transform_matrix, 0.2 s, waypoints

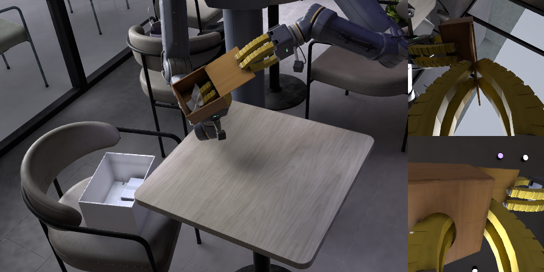R 593 51 314, 34 30 89, -63 77 -2, 2. L 574 116 375, 42 -84 -34, 56 -5 82, 1. Camera 1761 401 1096, -74 -26 -62, -25 96 -10
right matrix: 0.697 -0.632 0.337 0.593 0.557 0.774 0.300 0.051 -0.451 -0.021 0.892 0.314; gripper: 0.002
left matrix: 0.708 0.564 0.425 0.574 0.540 -0.046 -0.840 0.116 -0.454 0.825 -0.337 0.375; gripper: 0.001

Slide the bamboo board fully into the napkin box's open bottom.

right matrix: 0.698 -0.632 0.337 0.593 0.556 0.774 0.302 0.051 -0.452 -0.023 0.892 0.315; gripper: 0.000
left matrix: 0.703 0.571 0.425 0.575 0.539 -0.038 -0.841 0.115 -0.464 0.820 -0.334 0.373; gripper: 0.000
